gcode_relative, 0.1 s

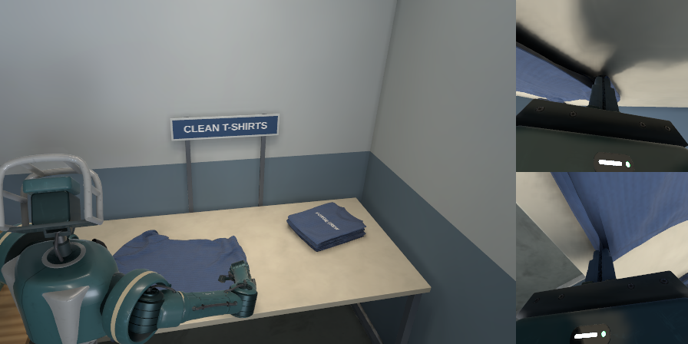R 606 -240 835, 33 -2 -94, 83 49 28, 3. L 515 443 825, 59 -27 -76, 42 91 0, 2. Base. Camera -480 -777 2045, 80 38 -46, 44 -90 3

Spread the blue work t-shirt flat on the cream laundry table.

T1 G91 G1 X0.3 Y-0.5 Z0.0 A-0.2 B-0.3 C0.2 S3.0
T2 G91 G1 X0.0 Y0.0 Z0.0 A0.0 B0.0 C0.0 S0.0
